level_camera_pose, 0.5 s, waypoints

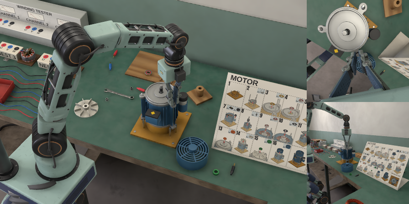R 47 1152 1103, 0 100 0, 88 0 48, 9. Camera 1358, -2 73 69, 100 2 0
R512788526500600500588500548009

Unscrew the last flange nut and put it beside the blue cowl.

R512788525500600500553500585024
